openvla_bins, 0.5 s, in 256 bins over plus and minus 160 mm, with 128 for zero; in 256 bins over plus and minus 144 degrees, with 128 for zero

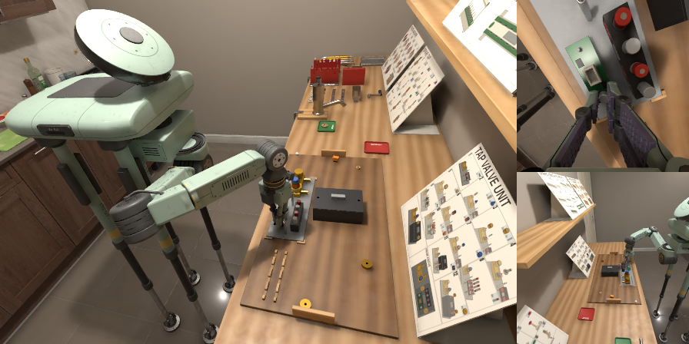R 64 148 912, 12 79 60, 75 33 -58, 10. Base. Camera 727, -12 -79 -60

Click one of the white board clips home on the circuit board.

128 127 127 128 128 128 55 128 128 128
